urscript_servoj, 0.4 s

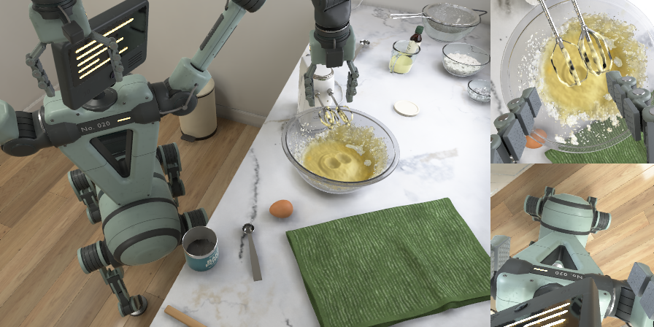R joints 162 17 -99 81 -22 111 -107, 283 -3 304, 1 0 -100, 0 -100 0, 116. L joints 0 141 10 77 129 -107 -29, 415 494 227, -2 19 -98, 42 89 16, 72. Torso joints 233. Camera 960 48 720, -63 27 -73, 39 92 0
servoj([2.8322, 0.2928, -1.7195, 1.4088, -0.3841, 1.9444, -1.8704]) # right
rq_move(0) # right
servoj([-0.0020, 2.4688, 0.1685, 1.3422, 2.2479, -1.8649, -0.4979]) # left
rq_move(97) # left
set_torso([0.233])

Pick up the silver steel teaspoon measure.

servoj([2.8210, 0.3008, -1.6981, 1.4134, -0.3858, 1.9583, -1.8531]) # right
servoj([-0.0860, 2.4310, 0.3387, 1.4489, 2.0536, -1.7874, -0.8526]) # left
rq_move(166) # left
